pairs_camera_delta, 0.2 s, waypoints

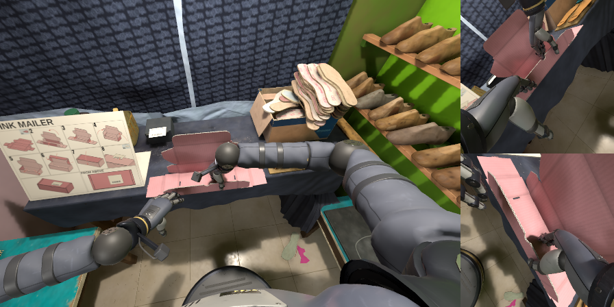R -36 122 672, 20 78 59, -54 -41 73, 55, tips 21 36 125, 21 105 124, 4 108 124, -12 107 122, -28 104 102. L -197 213 589, 6 49 87, -31 84 -45, 96, tips 15 12 123, 21 -106 124, 4 -107 125, -13 -108 122, -28 -104 102. Base. Head -10 50. Camera 1376, 0 -64 -76

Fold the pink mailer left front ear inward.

R: position x=+3 y=+12 z=+4 rotation rx=-3.1 ry=+0.6 rz=-1.3 grip=-15 thumb thumb_x=-3 thumb_y=+5 thumb_z=-2 index index_x=+0 index_y=+1 index_z=+0 middle middle_x=+4 middle_y=-6 middle_z=+3 ring ring_x=+0 ring_y=+0 ring_z=+0 little little_x=+0 little_y=+0 little_z=+0 | L: position x=-31 y=+3 z=+1 rotation rx=-2.7 ry=+1.5 rz=+2.6 thumb thumb_x=+0 thumb_y=+0 thumb_z=+0 index index_x=+0 index_y=+0 index_z=+0 middle middle_x=+0 middle_y=+1 middle_z=+0 ring ring_x=+0 ring_y=+0 ring_z=+0 little little_x=+0 little_y=+0 little_z=+0
